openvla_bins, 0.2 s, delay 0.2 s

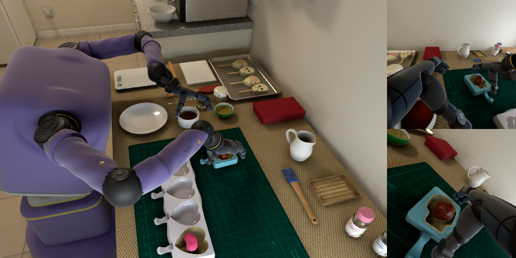R 113 105 984, 0 73 68, 95 -20 22, 83, tips 17 -22 98, 26 103 100, 7 103 100. L 1 -59 1033, 21 98 -1, -95 21 -23, 83, tips 17 25 96, 26 -105 98, 7 -105 98. Camera 768, 0 -74 -68

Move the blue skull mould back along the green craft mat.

128 127 128 128 128 128 255 128 128 128 128 128 128 128 128 128 128 128 128 128 128 128 255 128 128 128 128 128 128 128 128 128
